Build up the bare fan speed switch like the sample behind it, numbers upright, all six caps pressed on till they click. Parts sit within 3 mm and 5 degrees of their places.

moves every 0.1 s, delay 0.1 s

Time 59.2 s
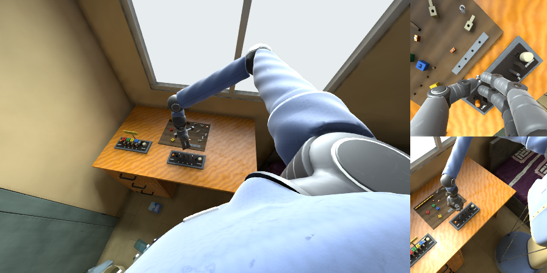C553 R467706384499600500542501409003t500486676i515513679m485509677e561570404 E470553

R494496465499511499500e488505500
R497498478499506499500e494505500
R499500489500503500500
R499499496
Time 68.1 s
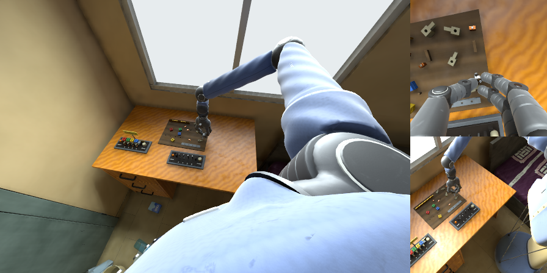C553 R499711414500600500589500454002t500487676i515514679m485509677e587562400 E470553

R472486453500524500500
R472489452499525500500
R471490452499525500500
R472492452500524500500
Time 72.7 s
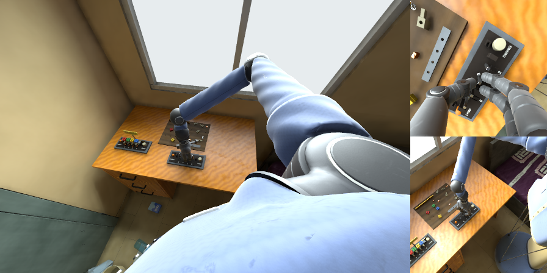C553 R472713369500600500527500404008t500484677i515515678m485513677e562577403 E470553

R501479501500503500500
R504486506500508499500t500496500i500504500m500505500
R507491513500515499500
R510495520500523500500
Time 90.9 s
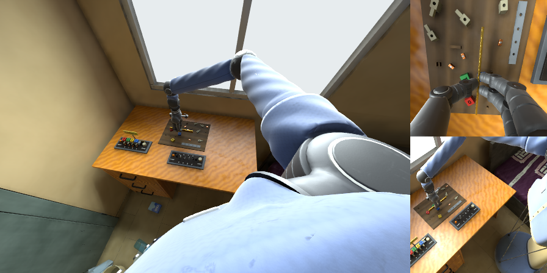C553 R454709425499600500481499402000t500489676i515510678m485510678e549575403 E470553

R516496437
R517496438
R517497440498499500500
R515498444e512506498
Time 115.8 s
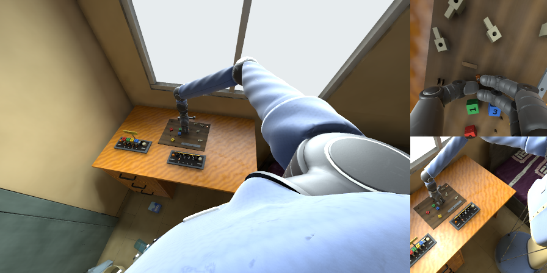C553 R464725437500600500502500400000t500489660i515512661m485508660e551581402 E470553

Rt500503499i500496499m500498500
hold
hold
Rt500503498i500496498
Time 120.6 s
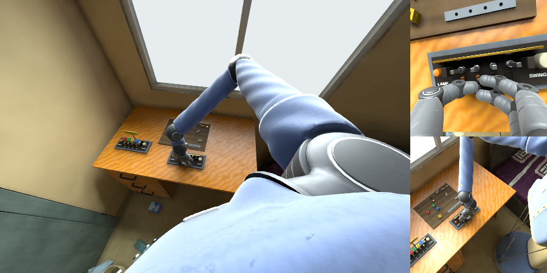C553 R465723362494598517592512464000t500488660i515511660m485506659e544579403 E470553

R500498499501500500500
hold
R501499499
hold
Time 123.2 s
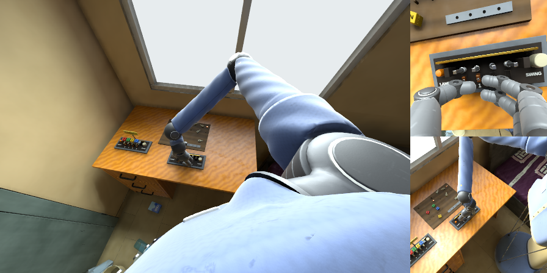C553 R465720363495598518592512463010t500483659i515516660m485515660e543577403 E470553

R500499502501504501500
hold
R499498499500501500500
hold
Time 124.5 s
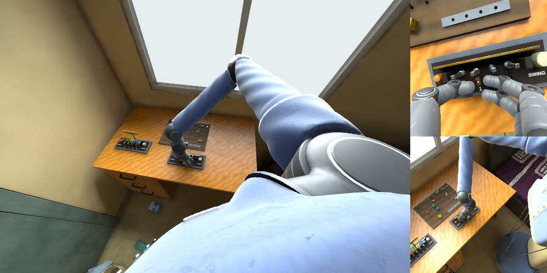C553 R465722364495598518590513458014t500481659i515518661m485518660e544579403 E470553

Rt500505500i500495500m500496500
Rt500506500m500495500
Ri500494500m500495500
Rt500504500i500494500m500495500
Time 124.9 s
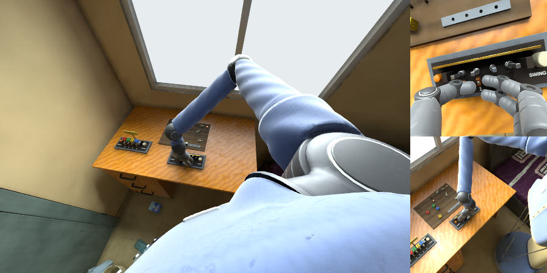C553 R465722364495598518590513458007t500485659i515515661m485515660e544579403 E470553

Rt500503500i500494500m500495500
Rt500504500m500495500
Rt500500498i500498498m500500499
Rt500501497i500497497m500500499
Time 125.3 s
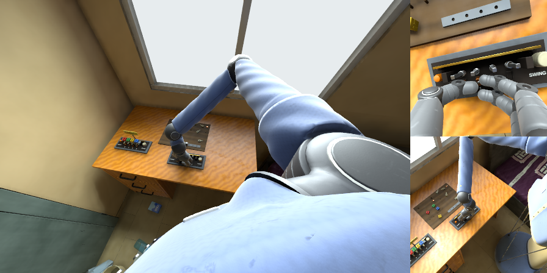C553 R465722364495598518590513458000t500488660i515510662m485509660e544579403 E470553

hold
Rt500504499i500496499m500499500
hold
hold
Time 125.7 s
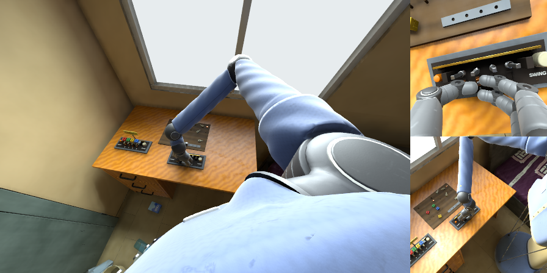C553 R465722364495598518590513458000t500487658i515510661m485509659e544579403 E470553

hold
R500499497
R500499496
R499499497
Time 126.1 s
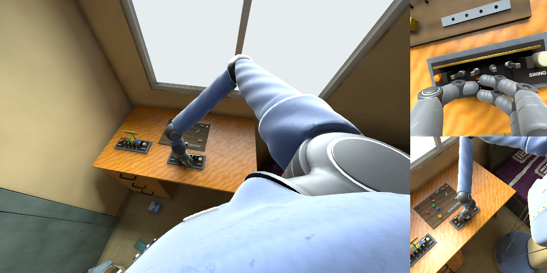C553 R465722364495598518590513458000t500488659i515511662m485508659e544579403 E470553

R498499497
hold
R500500498
hold
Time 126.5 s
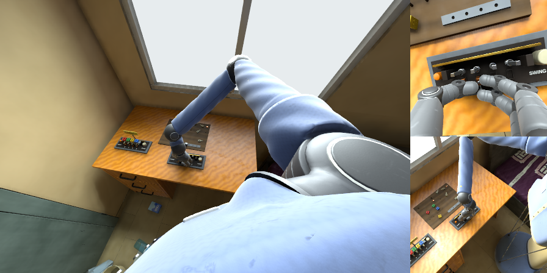C553 R465722363495598518590513458000t500488659i515511662m485508659e543579402 E470553

hold
hold
Rt500501499i500498499
Rt500499500i500499500
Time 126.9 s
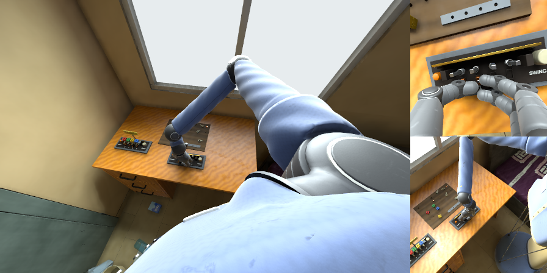C553 R465723363495598518590513458000t500488659i515511662m485508659e543579402 E470553

Rt500498500i500502500m500502500
Rt500497500i500503500m500503500
Rt500496499i500506499m500506500
Ri500504499
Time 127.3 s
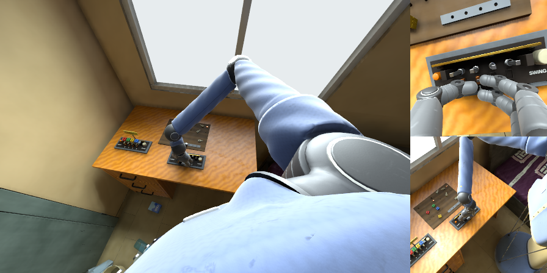C553 R465723363495598518590513458002t500486659i515512662m485510659e543579402 E470553

Rt500499500i500502499
hold
R499498499m500501501
R499496499
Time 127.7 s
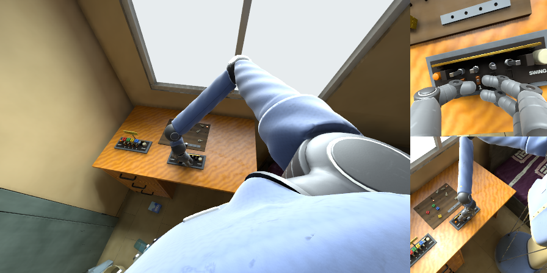C553 R465723363495598518590513458009t500483659i515515660m485514659e543579402 E470553

R500495499
R500493499
R500494499
hold
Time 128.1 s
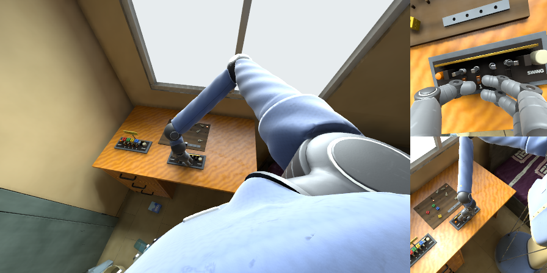C553 R465721363495598518590513458009t500484659i515515660m485515660e543578403 E470553

R500499498
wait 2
R500491499e499492501
R499482499e500486502
R499475501
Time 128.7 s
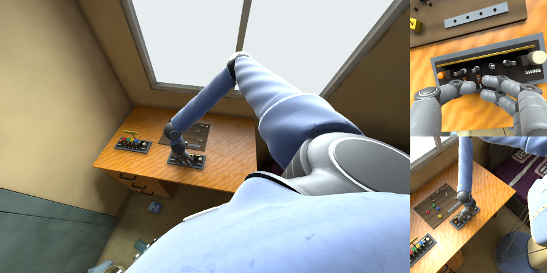C553 R465718363495598519590513458009t500484659i515515660m485515660e543576403 E470553

R499472506499502500500t500498500i500501500m500502500
R499476517498504500500
R499482530498506500500
R498490540497508500500
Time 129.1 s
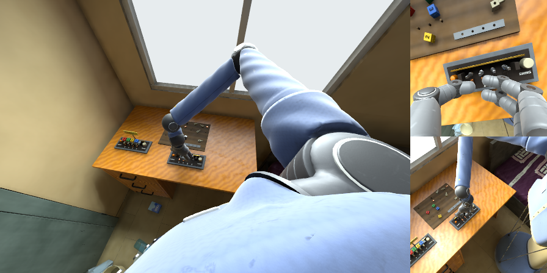C553 R465708369495598517588513454012t500482659i515516660m485516660e547569404 E470553

R497495547497509500500e519492501
R496499550497510500500e516495501
R496502550496510501500e514498500
R497505550497510501500
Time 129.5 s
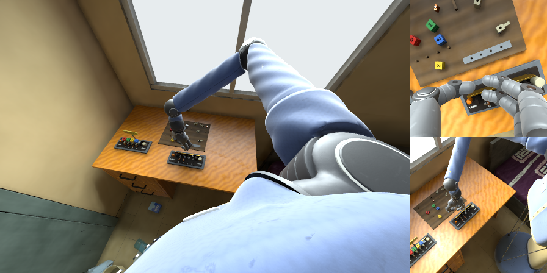C553 R463706390497599512580510441012t500482659i515516660m485517660e554565405 E470553

R497506550497510500500
R497508550497510500500
R497509551497510500500
R497509551497510500500
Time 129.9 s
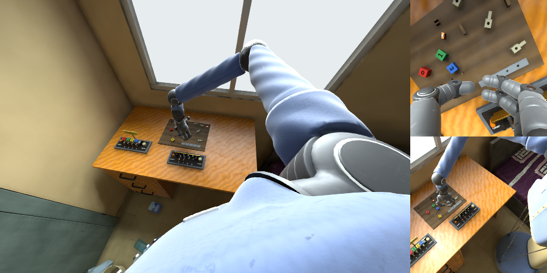C553 R462710413498600506570505429012t500482659i515516660m485517660e556566404 E470553

R496509550498510500500e484510499
R497509548498510500500e480510499
R497508545498509500500
R498507536499508500500
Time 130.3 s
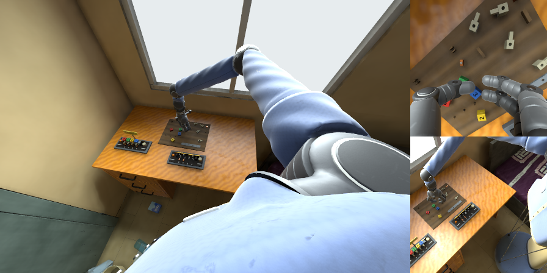C553 R461715435499600501558501419012t500482659i515516660m485517660e550570404 E470553

R499505527500506500500
R499503515500503500500
R499500506
R499498502
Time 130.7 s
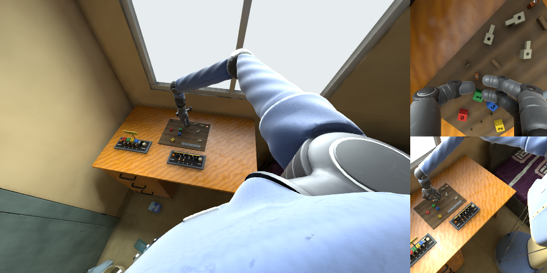C553 R460718445500600498552499415012t500482659i515516660m485517660e544574403 E470553

hold
hold
R500499498
hold
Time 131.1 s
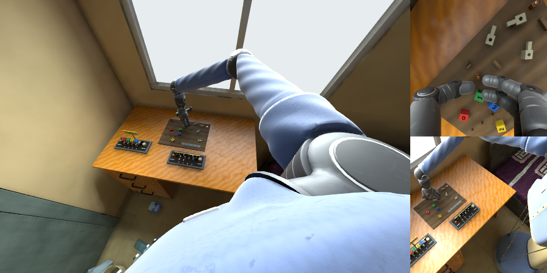C553 R460718446499600499552499415012t500482659i515516660m485517660e543574403 E470553

hold
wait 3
R499502499500501500500
R499506499
R499509498
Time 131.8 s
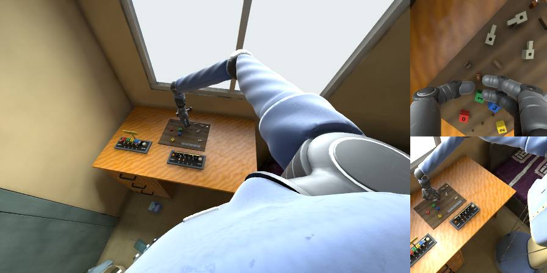C553 R460719446499600499552499414012t500482659i515516660m485517660e543575403 E470553

R499511498501500500500
R499511498
R500508498
R500504499
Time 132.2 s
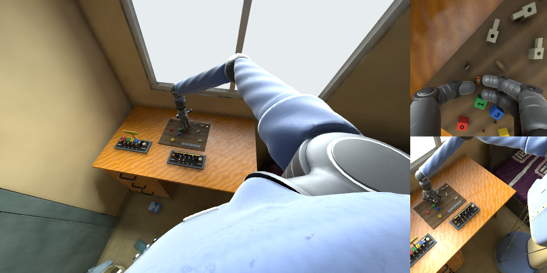C553 R460724446500600499552500414012t500482659i515516660m485517660e541578402 E470553

R500502499
hold
hold
Rt500505500i500495500m500495500
Rt500506500
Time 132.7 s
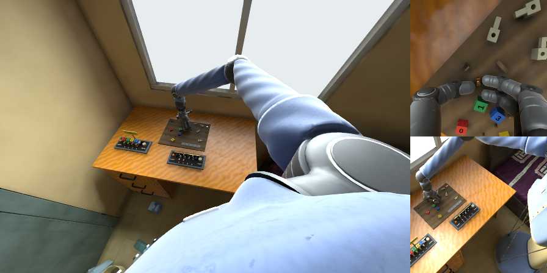C553 R460726446499600500552500414012t500482659i515516660m485517660e541579402 E470553

Ri500494500m500495500
Rt500504500i500494500m500495500
Rt500504500m500495500
Rt500500499i500499499m500499499
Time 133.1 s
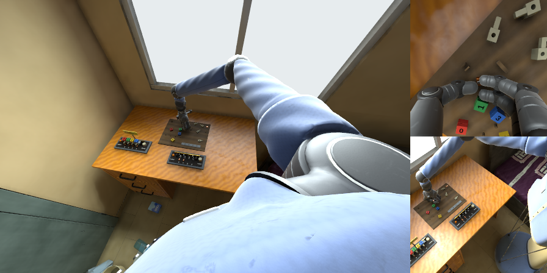C553 R460725446499600500552500414001t500487659i515510661m485511660e541579402 E470553

Rt500501497i500497497m500500498
hold
Rt500503498i500496498m500499499
Rm500499500
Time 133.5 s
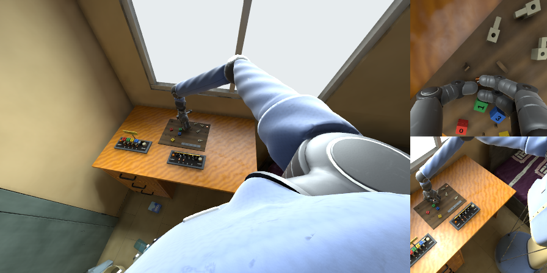C553 R460726446499600500552500414000t500487659i515510660m485509659e541579402 E470553

R500495499
R500493498
R500489495
R501486490501499500500
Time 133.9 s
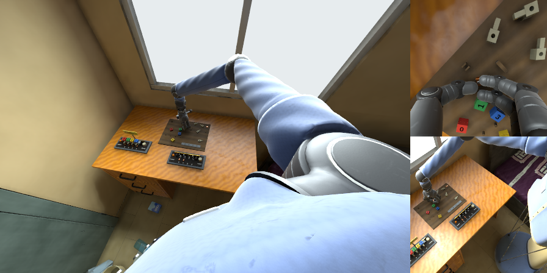C553 R460724446499600500552500414000t500487659i515510661m485508659e542579402 E470553

R503484478502496500500
R506485463502493501500
R508484451503491501500e527486502
R508483443504489501500e524485502
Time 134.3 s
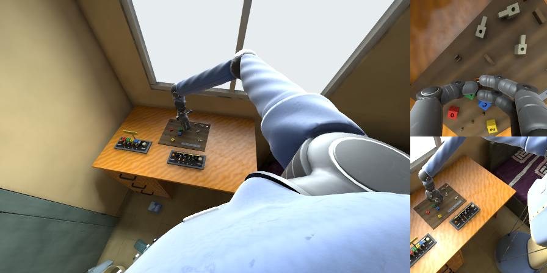C553 R462719436499600502557503418000t500487659i515510661m485508659e550574403 E470553

R508484438503488501500e522489501
R509486437503488501500e520493500
R509486438504488501500e517493500
R509487438504488500500e510496500
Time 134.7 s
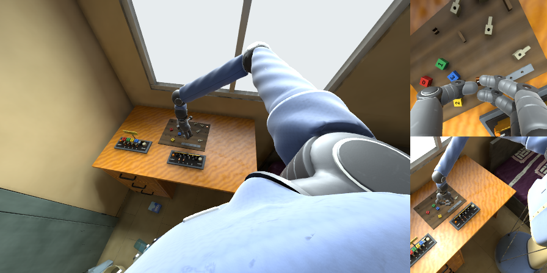C553 R465712411496600509570509429000t500487659i515510661m485508659e560568404 E470553

R509489438504488500500e505498500
R508490438504488500500e499500500
R508493440504489500500e494503500
R508497444504489499500e489506501
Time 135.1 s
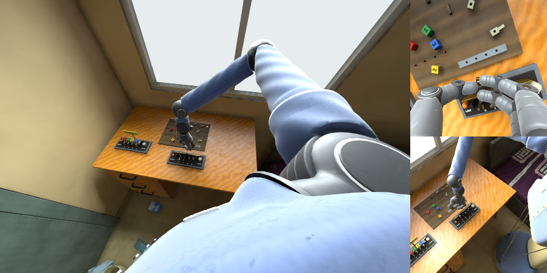C553 R469707384492599515582515444000t500487659i515510661m485508659e562566404 E470553

R507501455503491499500e489509500
R504505466502494500500e491511499
R503512479501496500500e494513498
R502518489
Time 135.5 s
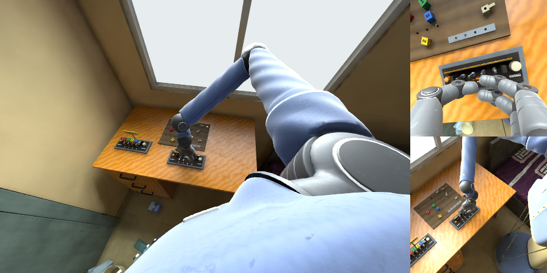C553 R472708365490598520588518457000t500487659i515510661m485508659e557569404 E470553

R500519495
R500518498
R500513499
R499506499
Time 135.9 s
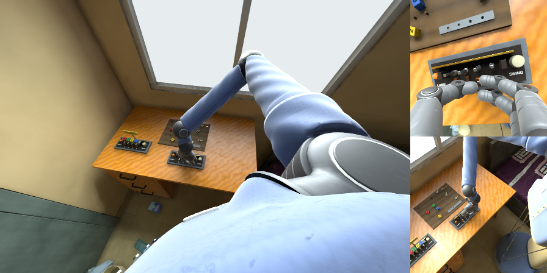C553 R473716362490598519589517458000t500487659i515510661m485508659e555576403 E470553

hold
hold
hold
hold
hold
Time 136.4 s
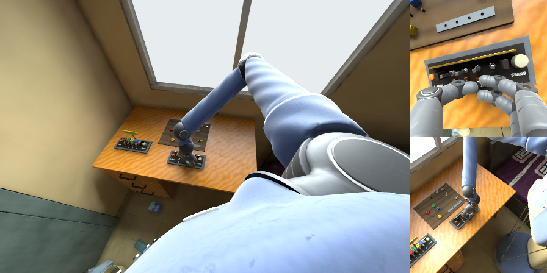C553 R472718362490598519589518458000t500487659i515510661m485508659e555577403 E470553

hold
R500503500501499500500
R501507500
R501506499
R500504499500500501500
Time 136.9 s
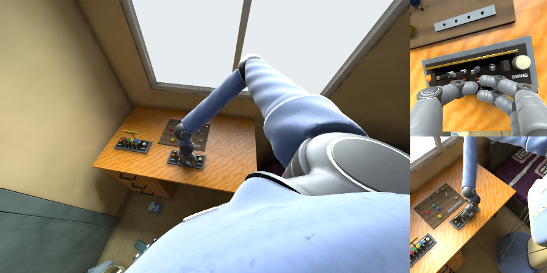C553 R473721362490597520589518459000t500487659i515510661m485508659e555579403 E470553

R500502498
R500500497
R500499496
hold
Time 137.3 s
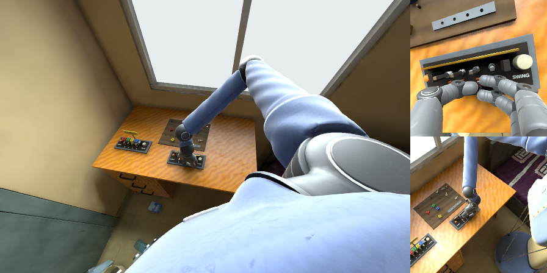C553 R473722362489597520589519459000t500487659i515510661m485508659e556580403 E470553

R499500498500499497500
R498500499499500495500
hold
R500499499500500500500
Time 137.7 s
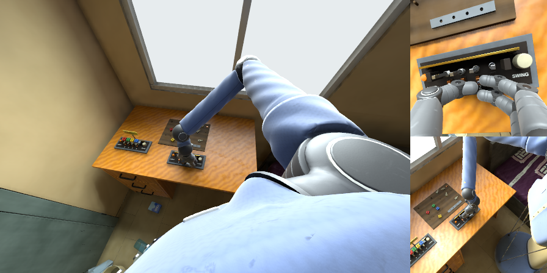C553 R473722362493598519590514459000t500487659i515510661m485508659e552580403 E470553

hold
hold
hold
Rt500501500i500498499
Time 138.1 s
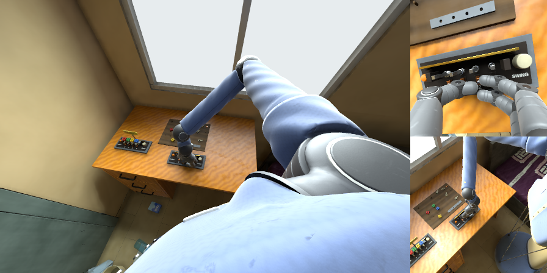C553 R473722362492598519590515459000t500487659i515510661m485508659e553580403 E470553

Rt500501500i500499500
Rt500498500i500502500m500502500
Rt500497500i500503500m500503500
Rt500496500i500505500m500505500
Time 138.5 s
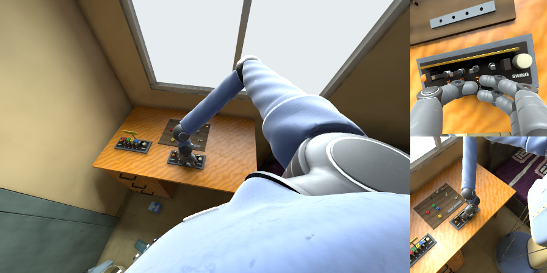C553 R473722362492598519590515459001t500486659i515511661m485509659e553580403 E470553

Rt500498500m500504501
Rm500503501
Ri500501499m500502501
R500498499
R500496499
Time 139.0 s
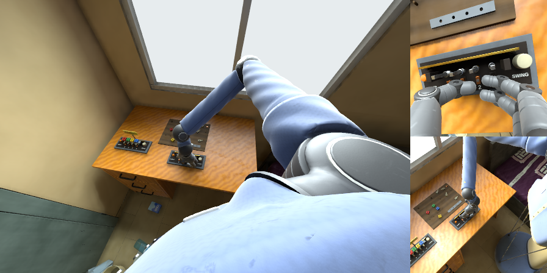C553 R473722362492598519590515459008t500484659i515515661m485514660e553580403 E470553

R500494499
R499493499e498494500
R499494499
hold
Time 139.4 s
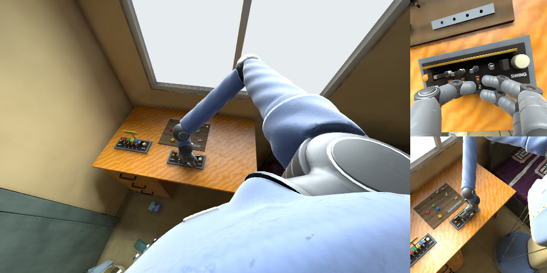C553 R473720362492598519590515459009t500483659i515515660m485514660e552578403 E470553

hold
hold
R500491498
R500483499
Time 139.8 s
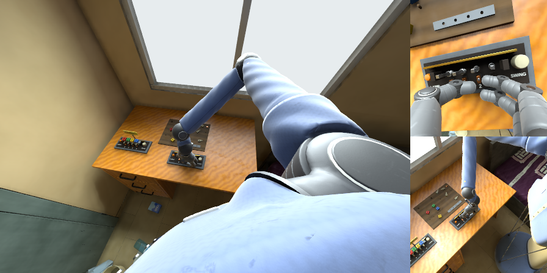C553 R473720362492598519590515459009t500483659i515515660m485514660e552578403 E470553

R501475501500499499500
R503472505500497499500
R506475515500493498500
R511482525500488497500
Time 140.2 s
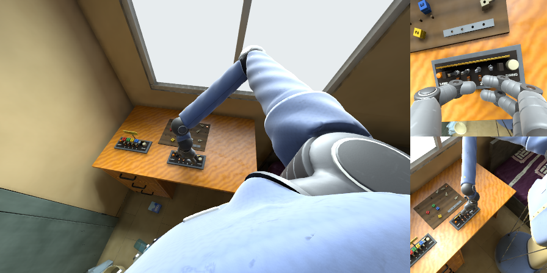C553 R474709364492598519592514462009t500484659i515515660m485514660e555571404 E470553

R515488535499484496500e535479500
R518493542498481495500e537480499
R519497544498480495500e534485497
R520501544498480496500
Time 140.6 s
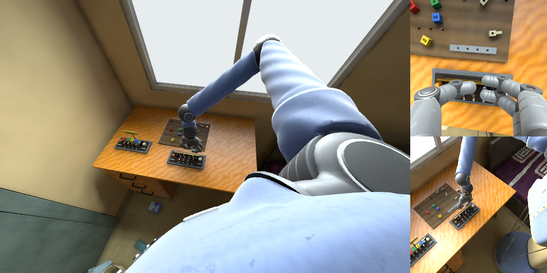C553 R481705380494599515599508487009t500484659i515515660m485514660e568562404 E470553

R520503544498480496500e538504494
R519504544498479497500e534508493
R520507544498479497500e521502495
R520508545499479497500e513497497
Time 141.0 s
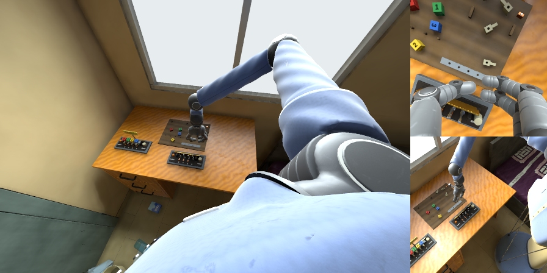C553 R490707400496599509598503518009t500484659i515515660m485514660e582561402 E470553

R520508545499479497500e512503497
R520508544498479497500e514511496
R520509544498479498500
R520509545498480498500
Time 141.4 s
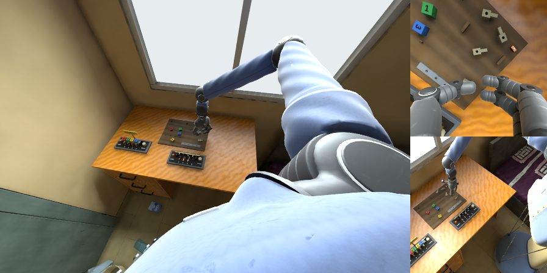C553 R499711421498600505587500549009t500484659i515515660m485514660e587562400 E470553

R519508542498480498500
R517506540498481498500
R514505532499485499500
R511504523500489499500
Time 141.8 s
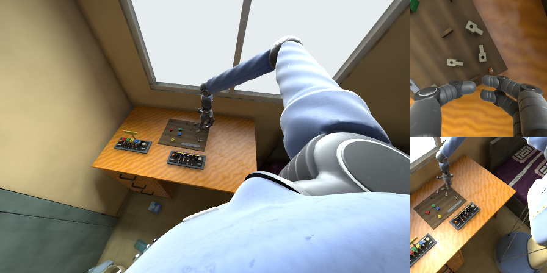C553 R507716439499600500570500572009t500484659i515515660m485514660e585562401 E470553

R507502513500493499500
R503500506
R501499501501499500500
hold
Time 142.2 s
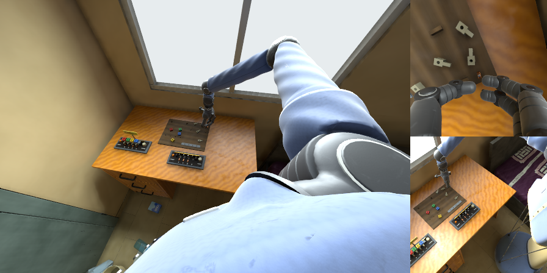C553 R510717445500600499563501578009t500484659i515515660m485514660e583562401 E470553

hold
hold
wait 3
R500493499
R500487498t500496500i500504500m500505500
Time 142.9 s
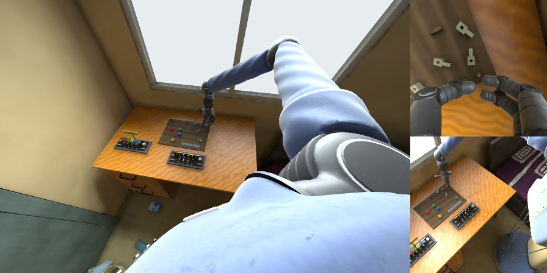C553 R510717445500600500563500578009t500484659i515515660m485514660e583562401 E470553

R501478497t500487501i500512500m500513500
R503472496t500480502i500520502m500520502e506486500
R504467496t500481508i500525515m500525515e508481499
R504466495t500483514i500519516m500520516
